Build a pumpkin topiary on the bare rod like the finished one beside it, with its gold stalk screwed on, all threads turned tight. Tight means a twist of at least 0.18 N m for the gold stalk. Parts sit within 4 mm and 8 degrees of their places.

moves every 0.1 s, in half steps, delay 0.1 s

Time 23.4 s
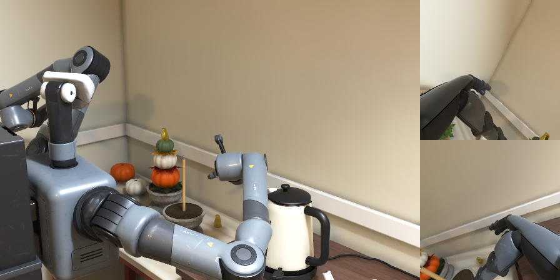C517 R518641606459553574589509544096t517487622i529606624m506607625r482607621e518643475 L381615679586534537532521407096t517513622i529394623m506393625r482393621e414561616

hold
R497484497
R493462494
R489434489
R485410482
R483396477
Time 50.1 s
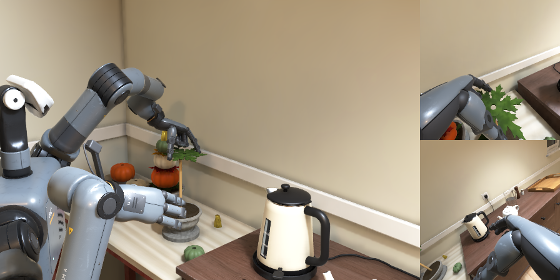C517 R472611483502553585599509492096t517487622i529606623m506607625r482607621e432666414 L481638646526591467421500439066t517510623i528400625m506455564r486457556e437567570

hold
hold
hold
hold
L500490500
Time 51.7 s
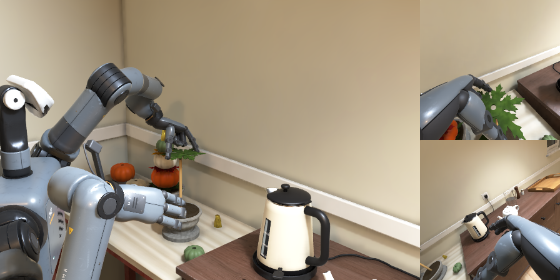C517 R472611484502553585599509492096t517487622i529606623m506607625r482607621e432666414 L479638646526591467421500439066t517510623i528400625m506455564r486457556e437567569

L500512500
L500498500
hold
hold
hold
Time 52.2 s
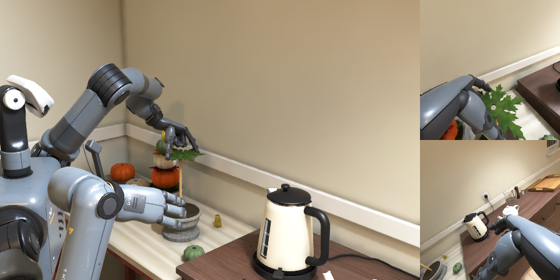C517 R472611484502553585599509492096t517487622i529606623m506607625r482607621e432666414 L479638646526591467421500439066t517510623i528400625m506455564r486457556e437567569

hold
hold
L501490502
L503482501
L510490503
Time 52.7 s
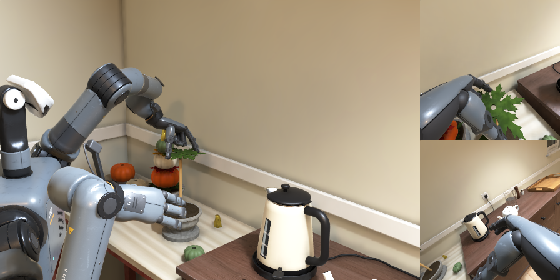C517 R472611484502553585599509492096t517487622i529606623m506607625r482607621e432666414 L480636646526591467421500439065t517510623i528400625m506455564r486457556e437567569

L514504503
L512508504
hold
hold
hold
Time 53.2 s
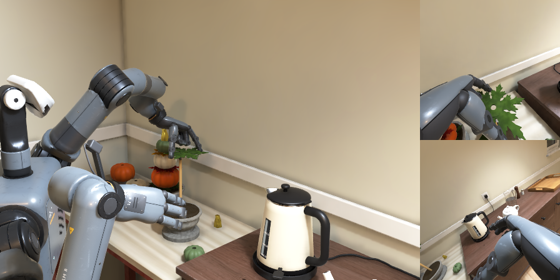C517 R472611484502553585599509492096t517487622i529606623m506607625r482607621e432666414 L482637647526591467421500439065t517510623i528400625m506455564r486457556e438567569

hold
hold
L500502500
L500506500
L499510498
L499512498
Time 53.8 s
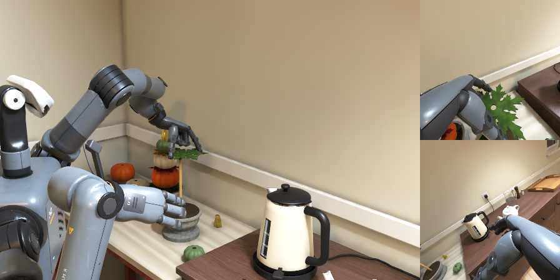C517 R472611484502553585599509492096t517487622i529606623m506607625r482607621e432666414 L482638647526591467421500439066t517510623i528400625m506455564r486457556e438568570

L500512500
L500498500
Lt499489503
hold
hold
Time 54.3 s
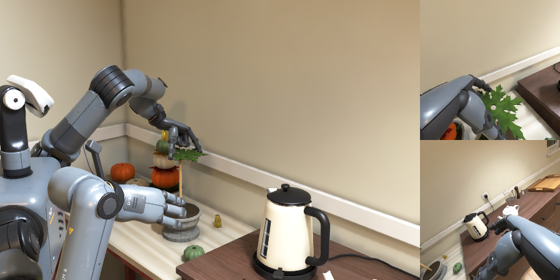C517 R472611484502553585599509492096t517487622i529606623m506607625r482607621e432666414 L482638646526591467421500439066t517510623i528400625m506455564r486457556e438568569

hold
hold
L498490501e491492499
L496482500e482486498
L487490494e483488496
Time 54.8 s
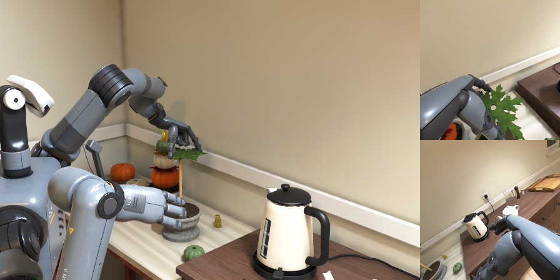C517 R472611484502553585599509492096t517487622i529606623m506607625r482607621e432666414 L481636646526591467421500439065t516509623i528400625m506455564r486457556e436566569

L482504492
hold
L497502499
L500500500
hold
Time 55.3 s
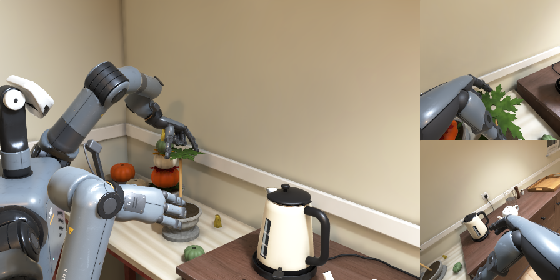C517 R472611484502553585599509492096t517487622i529606623m506607625r482607621e432666414 L479636645526591467421500439065t516509623i528400625m506455564r486457556e435566569

L498500501t502490503
L493494503
L489490504
L491492504
L496496501
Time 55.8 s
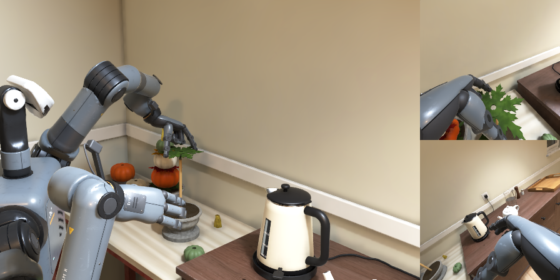C517 R472611484502553585599509492096t517487622i529606623m506607625r482607621e432666414 L477635646526591467421500439065t516509623i528400625m506455564r486457556e434565569

hold
hold
hold
L500504500
L502508499
L502510499
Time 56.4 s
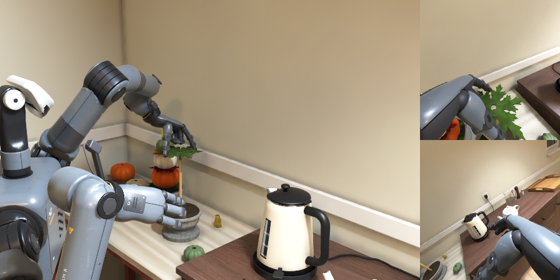C517 R472611484502553585599509492096t517487622i529606623m506607625r482607621e432666414 L477636646526591467421500439065t516509623i528400625m506455564r486457556e435565569

L500510500
L498510501
L498510501
L500510500
L500510500
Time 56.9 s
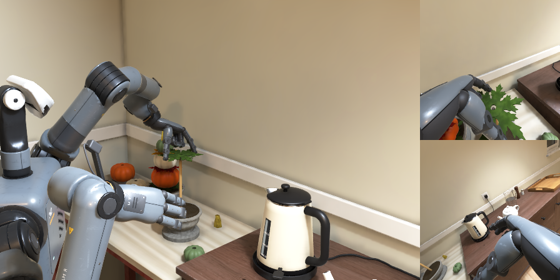C517 R472611484502553585599509492096t517487622i529606623m506607625r482607621e432666414 L478638646526591467421500439065t516509623i528400625m506455564r486457556e436566570

L500506500
hold
hold
L500512500t500492502i499513502
L500532500
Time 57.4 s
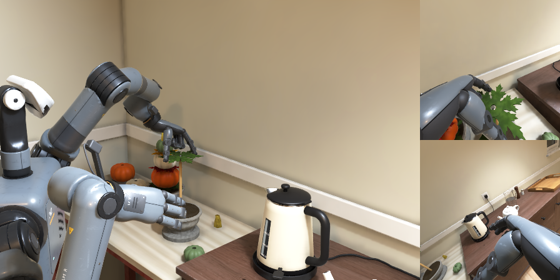C517 R472611484502553585599509492096t517487622i529606623m506607625r482607621e432666414 L478640646526591467421500439065t516510623i528400625m506455564r486457556e436566570

L498552501
L498564501
L498570501
L500572500
L500572500
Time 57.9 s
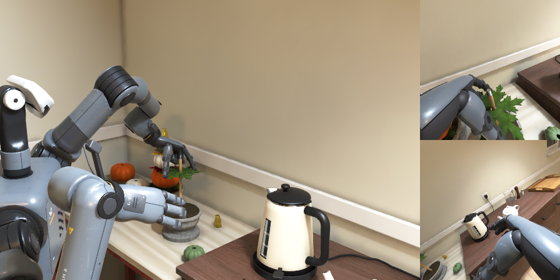C517 R472611484502553585599509492096t517487622i529606623m506607625r482607621e432666414 L478657646526591466421500439066t516511622i528402625m506455564r486457556e441570577

L498574501
L498574501
L498572501
L497566499
L497556499
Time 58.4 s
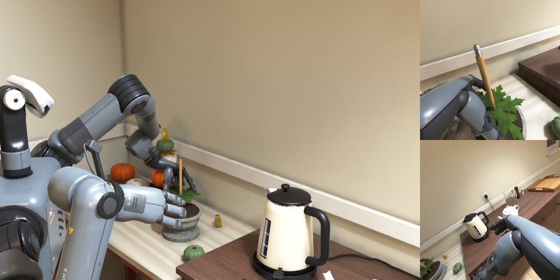C517 R472611484502553585599509492096t517487622i529606623m506607625r482607621e432666414 L478677646526591466421500439066t516511622i528401625m506455564r486457556e448578586

L497544499
L498532501
L498520501
hold
hold
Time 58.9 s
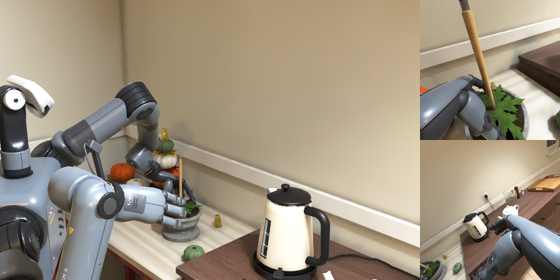C517 R472611484502553585599509492096t517487622i529606623m506607625r482607621e432666414 L478685646526591466421500439066t516511623i528401625m506455564r486457556e450582590

hold
Lt499510496i500495499
hold
Lt499511495i501495498
Li501495498
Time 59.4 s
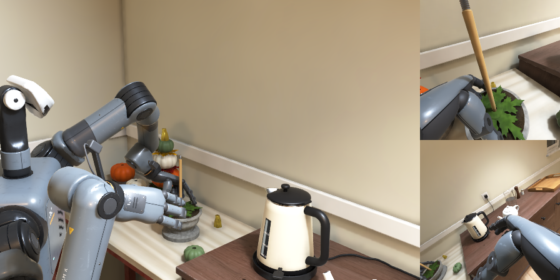C517 R472611484502553585599509492096t517487622i529606623m506607625r482607621e432666414 L477685646526591467421500439077t515520619i529397624m506455564r486457556e450582590

Lt500501500i500495498
Li500495498
Lt500499501i500495498
Li500495498
Li500495498
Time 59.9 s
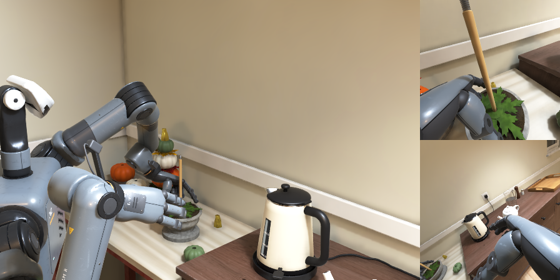C517 R472611484502553585599509492096t517487622i529606623m506607625r482607621e432666414 L477685646526591467421500439082t515521619i530389621m506455564r486457556e450582590

Li500495498
Lt500499500i500496498
Li500496498
L500496500i500496498
L499480503i500498499
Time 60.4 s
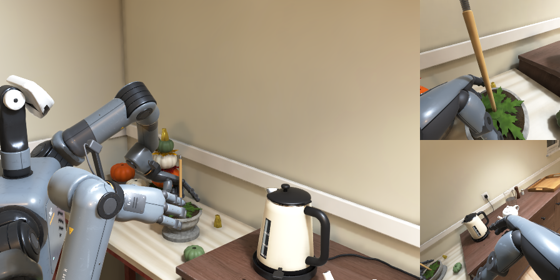C517 R472611484502553585599509492096t517487622i529606623m506607625r482607621e432666414 L477685646526591467421500439086t515521618i530381617m506455564r486457556e450582590

L496460506i500499499
L484448519t500501500
L471444537e480476510
L457440546500494500500i500502501
L447436548501488502500
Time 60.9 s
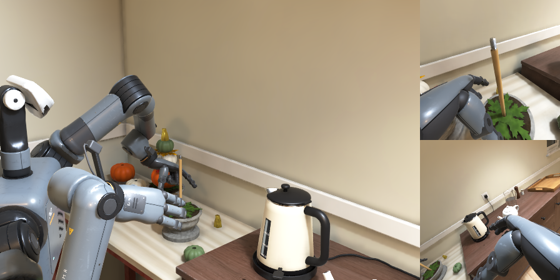C517 R472611484502553585599509492096t517487622i529606623m506607625r482607621e432666414 L471671653527591467422500437086t515521618i531381617m506455564r486457556e446576589

L440430540501482502500
L437424530501476502500t500499500i500501501
L435424527501474504500i500501501e478472470
L436424528503474503500i500499500
L438424534503474503500i500498499
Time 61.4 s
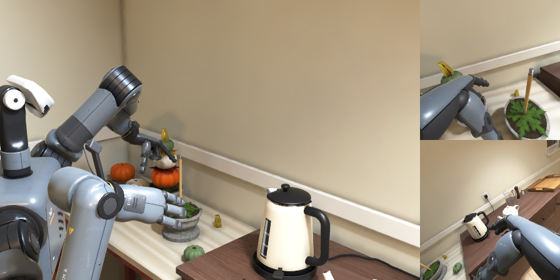C517 R472611484502553585599509492096t517487622i529606623m506607625r482607621e432666414 L454651662531592475437500422085t515521618i530382618m506455564r486457556e440569584

L440422540501472504500
L449424545501472504500i500498499
L456428553501474504500t500501500e496496506
L472436568501474504500e501502521
L492448582503474503500e512514532
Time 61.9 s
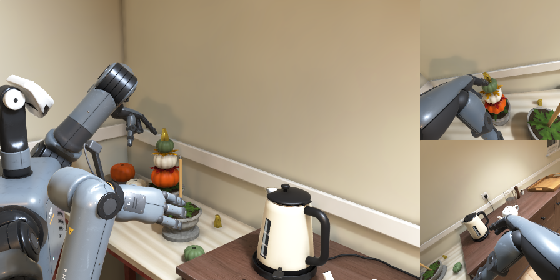C517 R472611483502553585599509492096t517487622i529606623m506607625r482607621e432666414 L441631677533593484460499409087t515521619i531380617m506455564r486457556e439568584

L521472584503474503500e524528536
L542496576503476503500e532536533
L543506557503480501500t500499500e528534524
L532510535503486501500e520526514
L516506515e510516505
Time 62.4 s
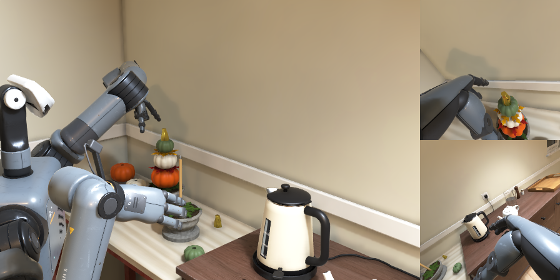C517 R472611484502553585599509492096t517487622i529606623m506607625r482607621e432666414 L449628695533594492478500402087t515521618i531380617m506455564r486457556e445576592

hold
hold
Lt500501500
hold
L501502502
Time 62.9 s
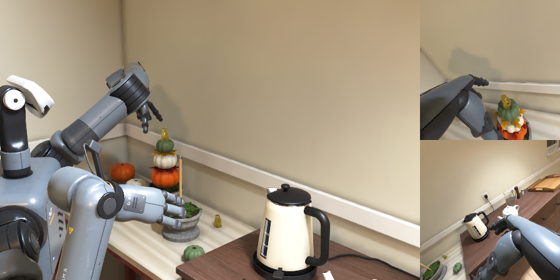C517 R472611484502553585599509492096t517487622i529606623m506607625r482607621e432666414 L449628695533594493479500402087t515521619i531380617m506455564r486457556e446577592

L498504505499496498500
L493506511499492498500
L489506517499490496500t500499500e512516515
L486508525500486496500e514524520
L483512530500484496500e515528522
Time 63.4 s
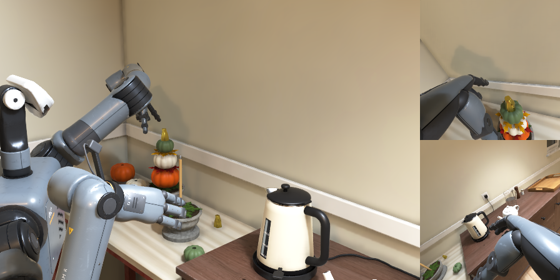C517 R472611484502553585599509492096t517487622i529606623m506607625r482607621e432666414 L448630699536593495487500401087t515521618i531380617m506455564r486457556e448580594

L479512536500480494500e514532527
L474510540501478491500e516538530
L470510545503474490500t500501500e517544534
L465510549505472492500e516550537
L458508554507472491500e513554540
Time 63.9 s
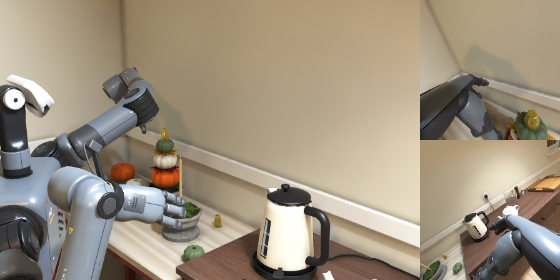C517 R472611484502553585599509492096t517487622i529606623m506607625r482607621e432666414 L440633711543590505509502400087t515521619i531380617m506455564r486457556e452591603

L453504558508470488500e509560546
L450498560510470488500e505566547
L448494560513470489500t500499500e501572549
L446488561515470488500e495572549
L443482560517472487500e487576552
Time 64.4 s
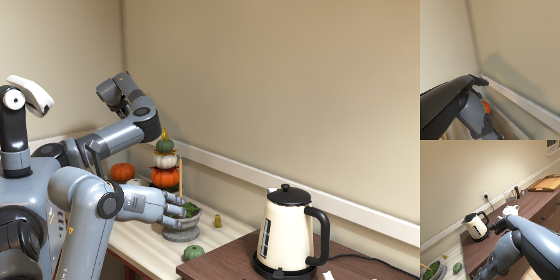C517 R472611484502553585599509492096t517487622i529606623m506607625r482607621e432666414 L427632728548584527537508407087t515521618i531380617m506455564r486457556e452609617

L443474560519474489500e482580549
L445466557522476490500e474578550
L449462553522480490500e465578549
L457456550522484490500t500501500e456578548
L466452547522488492500e447576548
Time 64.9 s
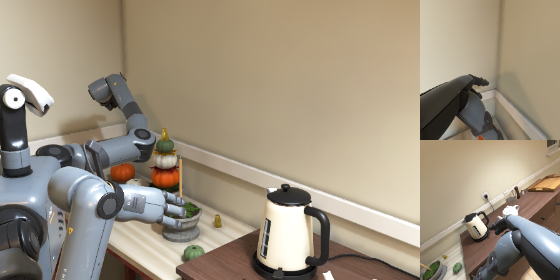C517 R472611484502553585599509492096t517487622i529606623m506607625r482607621e432666414 L413622744548572551556520420086t515520618i531380617m506455564r486457556e444630631

L475452541522492492500e442570543
L486454535521496492500e434564542
L495456532517500494500e427558538
L505462530513502495500t500499500e420550537
L514472527509504496500e420542530
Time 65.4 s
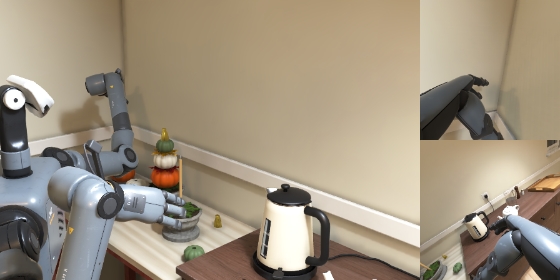C517 R472611484502553585599509492096t517487622i529606623m506607625r482607621e432666414 L410609755550560563560529426087t515521618i531380617m506455564r486457556e424646642

L522484524506506498500e420534526
L527494522504508499500e419528522
L529506519498508501500e417520518
L528518517494508500500t500501500e416510516
L528530517490506502500e421502512
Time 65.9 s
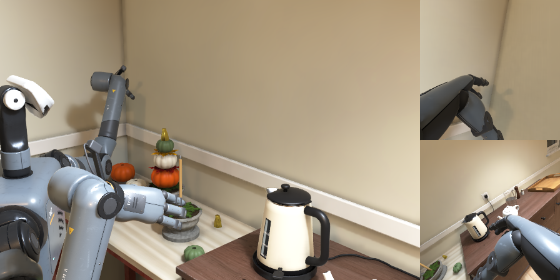C517 R472611484502553585599509492096t517487622i529606623m506607625r482607621e432666414 L417609761553559560556529422086t515520619i531380617m506455564r486457556e402652649

L523540515488504502500e425496511
L518550513484502502500e430490507
L511556513482500503500e436484505
L502562512482496503500t500499500e438480504
L493566509481494505500e443478502
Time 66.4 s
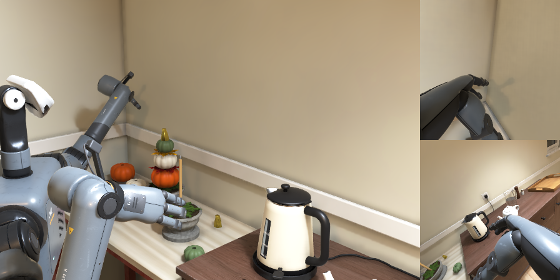C517 R472611484502553585599509492096t517487622i529606623m506607625r482607621e432666414 L421624764552569550555518419087t515521618i531380617m506455564r486457556e383649651

L488564507481492505500e454474502
L481562507480490503500e459472498
L476562505482488504500e461472500
L472558504484486504500t500501500e470476499
L469552503484486504500e476474498
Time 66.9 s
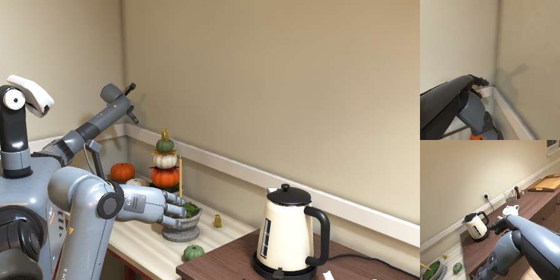C517 R472611484502553585599509492096t517487622i529606623m506607625r482607621e432666414 L415642766544579543563506423086t515520619i531380617m506455564r486457556e372642651

L468546501487486505500e478474500
L466542500489486504500e483480500
L468536499491488504500e485482499
L472530500491490504500t500499500e489480498
L476524498493490503500e490484497
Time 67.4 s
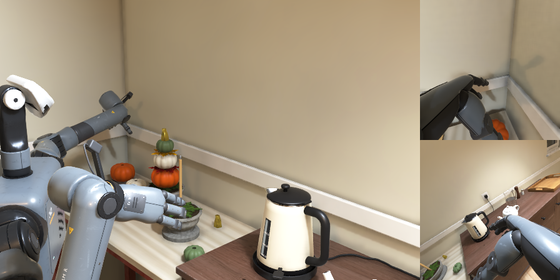C517 R472611484502553585599509492096t517487622i529606623m506607625r482607621e432666414 L407653766536585539572501431087t515521618i531380617m506455564r486457556e367636650

L480518499494492502500e496490500
L483514500497494503500e496492500
L489508500498496501500e496492500
L495504498498498501500t500501500
hold
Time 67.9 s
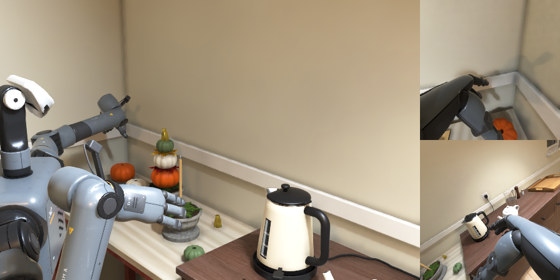C517 R472611484502553585599509492096t517487622i529606623m506607625r482607621e432666414 L403656765533587538576500434086t515520619i531380617m506455564r486457556e366634650

hold
hold
Li500499500
Lt501504498i501496497m500501510r500502505
Lt501509495i501495496m500485537r501500528
Lt502513490i501491491m500446549r498469554
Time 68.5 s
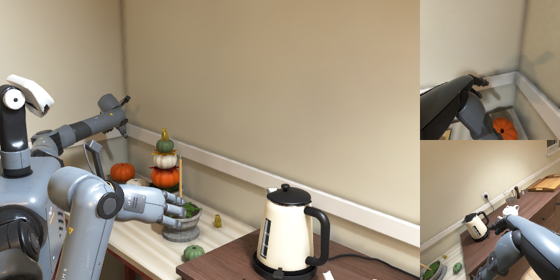C517 R472611484502553585599509492096t517487622i529606623m506607625r482607621e432666414 L403656765533587538576500434091t515526616i531379616m506456579r487460566e366634650

Lt502511491i501492492m500418530r494426546
Li501494493m500435507r493420519
Lt500503497i500497496m500468494
Lm500486494
Lr499489494
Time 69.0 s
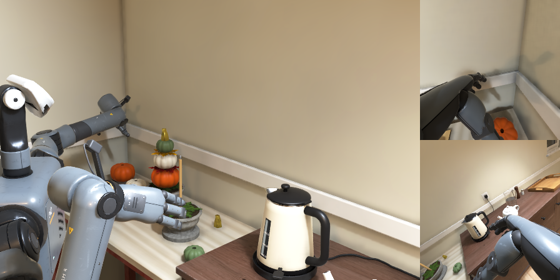C517 R472611484502553585599509492096t517487622i529606623m506607625r482607621e432666414 L403656765533587538575500434096t517536607i532370607m506373610r480377608e366634650

hold
L500510500t500494506i499506505m500505505r500503504
L500534500t500489509i499512510m500512510r501511509
L500560500t500491507i499513510m500512510r501512509
L498584501i499506505r501505504
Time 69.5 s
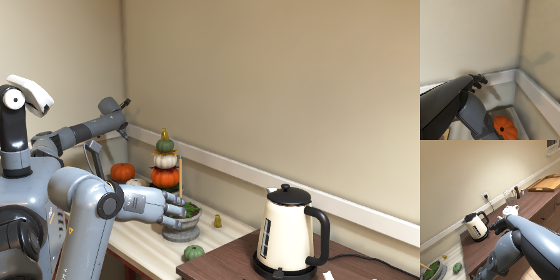C517 R472611484502553585599509492096t517487622i529606623m506607625r482607621e432666414 L403661765533587538575500434096t517529614i531378614m506377615r481379612e366635650

L498596501t500497501i499506503m500506503r500505503
L498596501m500504502e501534497
L498584501t500498500e503526497
L500564500t500498501i500499500m500499500e505522496
L499540498t500497502i500501501m500501501
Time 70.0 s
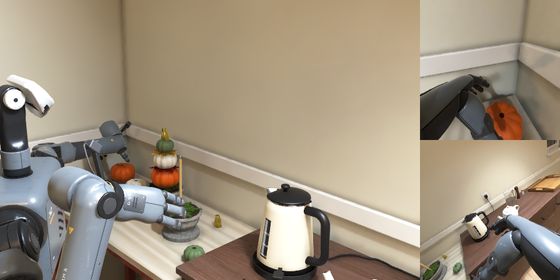C517 R472611484502553585599509492096t517487622i529606623m506607625r482607621e432666414 L403687766533587538575500434096t517523617i530386618m506385620r481385616e366645648

L499518498t500499500i500499500m500500501
Lt500499500i500501500m500501500
Lt499496501i500502501m500502500
L500498500t500502499i500499500m500500499
Lt500500499i500499500m500499500
Lt500501500
hold
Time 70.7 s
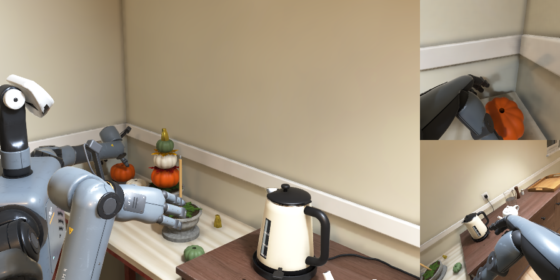C517 R472611484502553585599509492096t517487622i529606623m506607625r482607621e432666414 L403689766533587538575500434096t517521617i530386619m506385620r481385616e366646648

hold
L510518505
L521536509
L525546514
L522548518500498500500
L517540517
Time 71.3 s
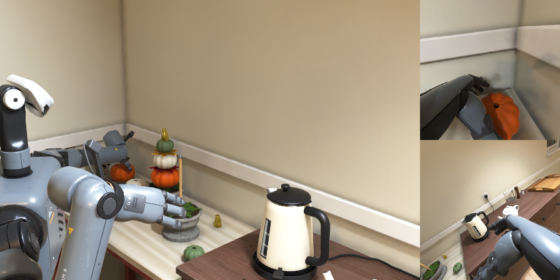C517 R472611484502553585599509492096t517487622i529606623m506607625r482607621e432666414 L407697768533587537575500434096t517521618i530386619m506385620r481385616e376650649

L513530512
L507516506
hold
hold
hold
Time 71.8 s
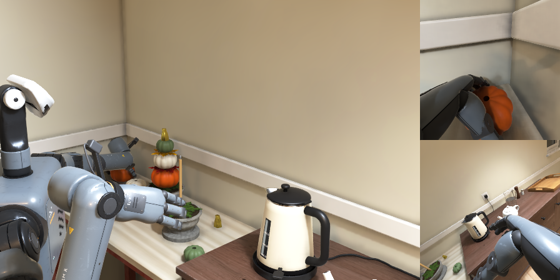C517 R472611484502553585599509492096t517487622i529606623m506607625r482607621e432666414 L409702770532587538576500435096t517521618i530386619m506385620r481385616e383652649

hold
Li500502501m500502502r500502502
Lt501493503i499505502m500505501r500505502
Lt501491504m500505501
Lt501494503i499505502m500505501r500505502
Lt501491503i499505502m500505501r500505502
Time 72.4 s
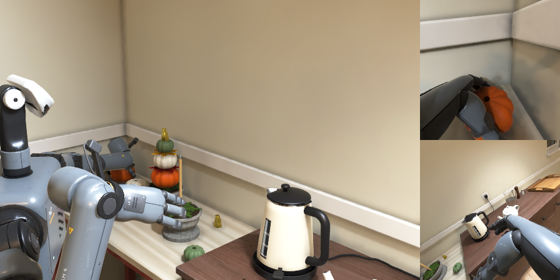C517 R472611484502553585599509492096t517487622i529606623m506607625r482607621e432666414 L409702770532587538576500435096t518515621i529390621m506389622r482391618e383652649

Lt501491503i499505502m500505501r500505501
Lt501491503r500505501
Lt501491503r500505501
Lr500505501
Lt500492502r500505501
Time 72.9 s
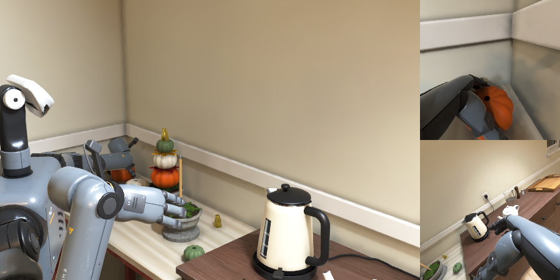C517 R472611484502553585599509492096t517487622i529606623m506607625r482607621e432666414 L409702770532587538576500435096t519512622i529392621m506391622r483399620e383652649

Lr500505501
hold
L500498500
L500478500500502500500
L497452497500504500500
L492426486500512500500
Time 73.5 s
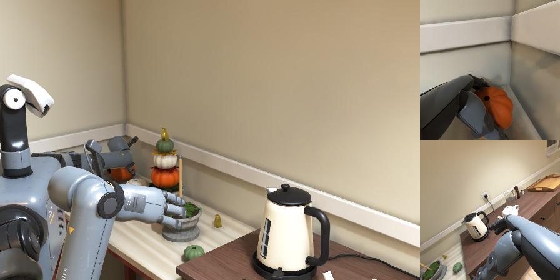C517 R472611484502553585599509492096t517487622i529606623m506607625r482607621e432666414 L409698770533587537575500434096t519509623i529393622m506392622r483401621e379650650

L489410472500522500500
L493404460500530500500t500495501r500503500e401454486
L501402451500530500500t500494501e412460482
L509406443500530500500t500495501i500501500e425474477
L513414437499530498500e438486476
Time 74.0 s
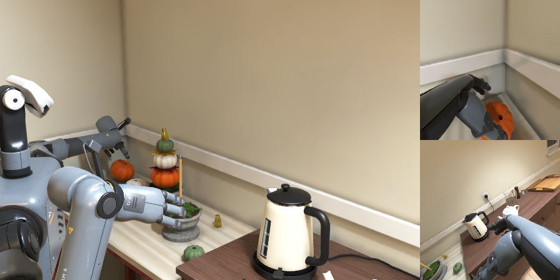C517 R472611484502553585599509492096t517487622i529606623m506607625r482607621e432666414 L408672758541587529557501418091t519503624i529396623m506394623r483404621e356641646

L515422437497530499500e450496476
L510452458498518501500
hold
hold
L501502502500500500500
